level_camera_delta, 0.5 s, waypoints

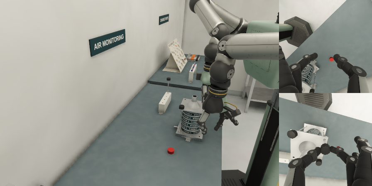R 315 438 837, -3 100 -5, -6 -5 -100, 19, tips 0 -19 144, 23 78 145, 0 17 146, -23 78 145. L 269 446 612, 0 100 1, -92 1 -39, 40, tips 0 30 145, 23 -102 129, 0 -28 147, -23 -102 129. Base. Camera 681, 0 43 90, 100 1 0

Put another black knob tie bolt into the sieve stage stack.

R499508500500500500485t500517493i500500500m500472487r500501500 L500500500500500500499t500500499i500500500m500500500r500500500 B500500500
